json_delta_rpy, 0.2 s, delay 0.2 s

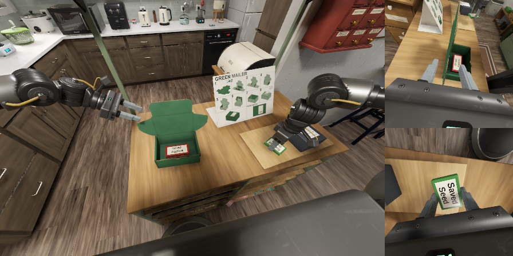R 391 -455 952, 1 0 -100, -40 92 0, 54. L 575 127 1085, -3 -82 -58, -100 4 0, 51. Base. Head -11 49. Camera 149 -15 1450, 64 -13 -76, -20 -98 0

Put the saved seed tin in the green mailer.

{"right": {"position": {"x": 0.3, "y": 0.0, "z": 0.2}, "grip": 0.40}}
